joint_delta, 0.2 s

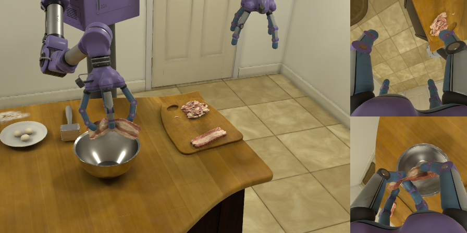R joints 45 33 80 66 -128 -111, 725 -560 195, 40 -18 -90, -74 51 -43, 0, tips 0 -24 179, 55 0 179, -3 -6 168, -55 0 179. L joints 97 -8 12 130 139 -142, 787 140 322, 0 -3 -100, -13 -99 3, 195, tips 0 110 179, 110 0 179, 0 -110 179, -110 0 179. Camera 1646 -1333 982, -55 65 -53, 74 67 5

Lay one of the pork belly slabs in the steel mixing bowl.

R478506492478545477500t500522487i500500500m502489491r500500500 L498500503498503498500
